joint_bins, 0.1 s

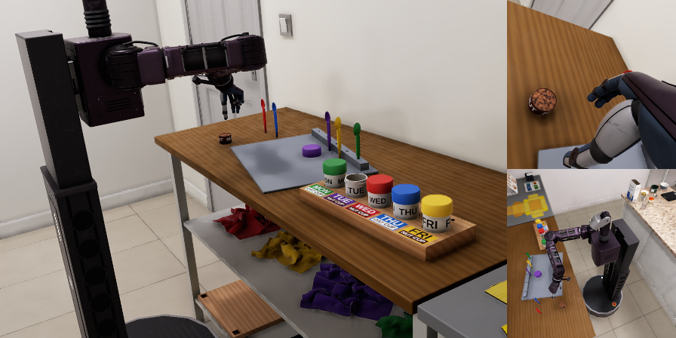R joints 90 15 -103 109 -129 59 -113, 455 109 119, 0 0 -100, 76 65 0, 67, tips 13 -1 104, 20 79 105, 6 79 105, -8 34 55, -17 33 50. Torso joints 699. Base. Camera -276 -1503 549, 42 84 -34, 88 -47 -9

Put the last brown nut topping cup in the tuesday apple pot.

123 117 126 115 127 125 125 212 128 128 128 128 128 128 128 128 128 128 128 128 128 128 128 128 128 128 128
